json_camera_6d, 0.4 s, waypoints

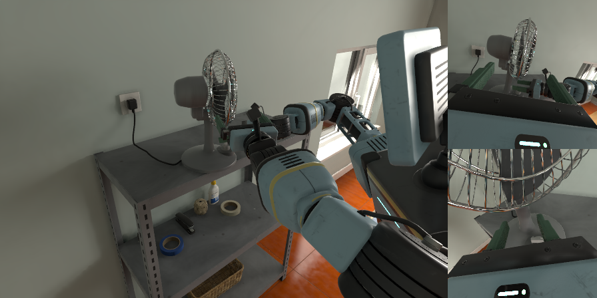R -4 -48 966, -98 15 15, 6 -46 89, 59. L 43 -83 717, -27 -56 79, 96 -11 25, 110. Camera 995, 1 -89 -45
{"right": {"position": [-0.004, -0.048, 0.966], "rotation": [-0.201, -0.876, -0.438, 0.064, -0.458, 0.887], "gripper": 0.059}, "left": {"position": [0.043, -0.083, 0.717], "rotation": [0.051, -0.823, -0.566, 0.963, -0.110, 0.247], "gripper": 0.110}}

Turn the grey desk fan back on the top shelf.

{"right": {"position": [-0.057, -0.043, 0.980], "rotation": [-0.207, -0.878, -0.432, 0.093, -0.457, 0.885], "gripper": 0.059}, "left": {"position": [0.042, -0.083, 0.717], "rotation": [0.050, -0.823, -0.566, 0.963, -0.111, 0.246], "gripper": 0.110}}
